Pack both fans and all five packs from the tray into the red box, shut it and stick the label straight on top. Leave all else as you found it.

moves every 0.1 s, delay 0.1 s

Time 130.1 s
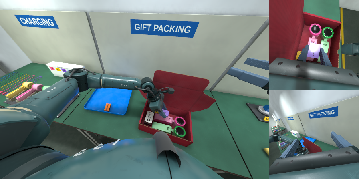C545 R579537311451509586587500550110e599601235 L541617317553582480466500406036e438561323

L500526500501501500500
L500521500
L500515500
L500510501500500500511
L500505500
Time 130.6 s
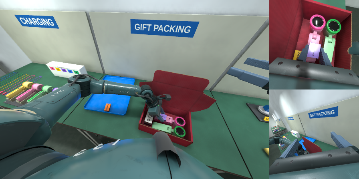C545 R579537311451509586587500550110e599601235 L541628317553583480464500407036e439567321

hold
hold
hold
hold
L500492501
L500481501
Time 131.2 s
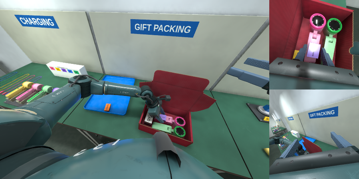C545 R579537311451509586587500550110e599601235 L541629317553583480464500407047e440567321

L499467500e495481506
L496459500499498500512e492476507
L483461502499493501500
L468471503498488502500
L458484503498485503500
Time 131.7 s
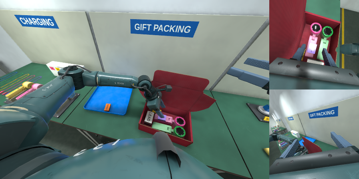C545 R579537311450509586587500550110e598601235 L536611318554583483471499404059e434558323

L454495504498483504500
L453499504498482504500
L452500504497482503500
L452500504497482503500
L452500505498482504500
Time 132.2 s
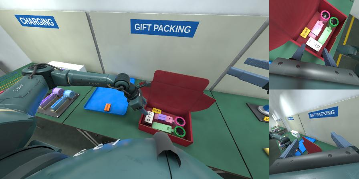C545 R579537311450509586587500550110e599601235 L511608320552585497504495400059e411553318

L453500505498483504500
L453500504498483504500e464490474
L456500505498482504500e467490474
L460500506498482503500e473490475
L463501506497482503500e477493476
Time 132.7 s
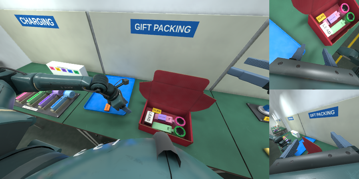C545 R579537311450509586587500550110e599600235 L486607323545588511537492407059e390548304

L467500507497482504500
L471500508498482504500
L473501509498482504500
L475501509498482503500
L478501509498482503500
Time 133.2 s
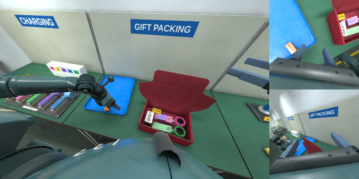C545 R579537311451509586587500550110e599600235 L470608327535592520566492425059e381545294

L480501509498482504500
L482501510497482504500
L483500511498482504500
L484501510498482504500
L485502510498482504500
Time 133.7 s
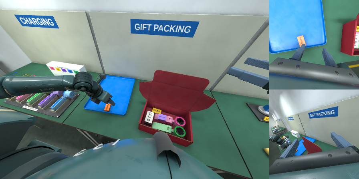C545 R579537311451509586587500550110e599600235 L459608332521594526588494452059e379545291

L485502510498482503500
L485503510498482503500
L486506510498482504500
L487513510498483504500
L489519510498486503500e506503508
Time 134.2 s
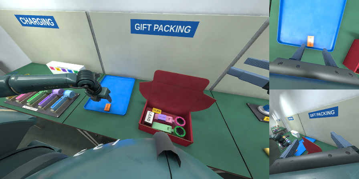C545 R579537311451509586587500550110e599600235 L451611338504596527599499487059e381546294

L493521507499492501500e505502506
L498518504500497500500
L500511501
L500504500
hold
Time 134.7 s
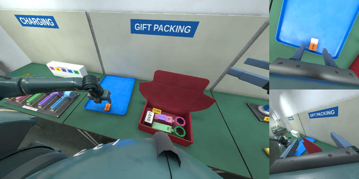C545 R579537311451509586587500550110e599601235 L449619340501596526600500495059e382547296

L500500500
L500501500500500500497
L500506501
L500512501
L500520502499500500497
L500527503
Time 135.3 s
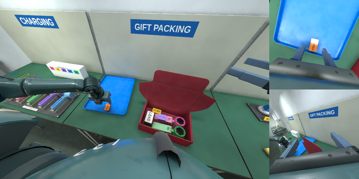C545 R579537311451509586587500550110e599600235 L449622340501597526600500495053e383548296

L500529503500500500497
L501526502
L500519502500500500497
L500513502
L500507501
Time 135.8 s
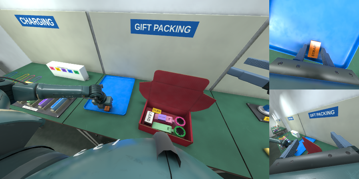C545 R579537311451509586587500550110e599600235 L449635342501597525600500495047e386553299

hold
hold
L500500500500500500497
hold
L500500500500500500497
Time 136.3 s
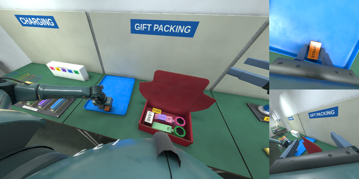C545 R579537311451509586587500550110e599600235 L449636342501597525600500495044e386554299

hold
L500500500500500500497
hold
L500500500500500500497
hold
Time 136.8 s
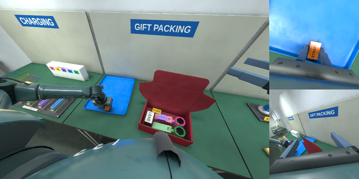C545 R579537311451509586587500550110e599600235 L449636342501597525600500495035e386554299

L500500500500500500497
hold
L500500500500500500497
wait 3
L500491499
L500480498
